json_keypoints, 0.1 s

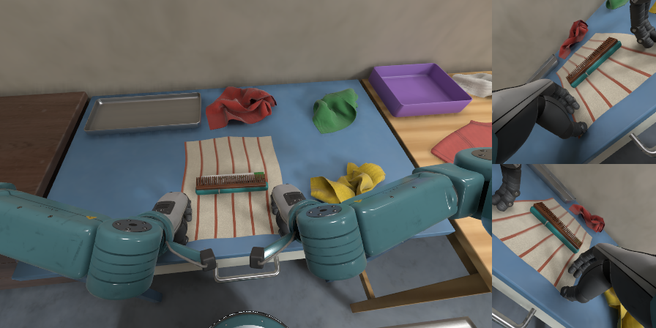R 358 -98 797, 0 0 -100, 100 0 0, 30, tips 15 24 125, 21 69 126, 4 69 125. L 361 102 798, -1 -1 -100, -100 1 1, 30, tips 15 -25 125, 21 -69 125, 4 -69 125. Base. Head -6 54. Camera 178 -7 1262, 58 -6 -81, -10 -99 0
{"right": {"points": [358.4, -98.7, 917.4, 332.9, -98.4, 797.5, 383.0, -98.5, 797.3], "thumb": [15.3, 24.1, 124.8], "index": [21.3, 69.1, 125.9], "middle": [4.5, 69.5, 125.5]}, "left": {"points": [362.5, 102.3, 917.6, 336.4, 101.9, 797.9, 385.9, 101.4, 797.3], "thumb": [15.4, -24.8, 124.6], "index": [21.0, -69.4, 125.4], "middle": [4.1, -69.2, 125.0]}, "base": [0.0, 0.0, 0.000], "head": [-0.100, 0.948]}

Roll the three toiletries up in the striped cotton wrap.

{"right": {"points": [358.5, -98.6, 916.4, 332.9, -98.3, 796.5, 383.0, -98.5, 796.3], "thumb": [15.1, 24.2, 124.8], "index": [21.4, 69.0, 125.9], "middle": [4.5, 69.4, 125.5]}, "left": {"points": [362.7, 102.1, 916.5, 336.2, 101.9, 796.9, 386.0, 101.4, 796.2], "thumb": [15.5, -24.4, 124.7], "index": [21.0, -69.1, 125.6], "middle": [4.0, -69.2, 125.1]}, "base": [0.1, 0.1, 0.000]}
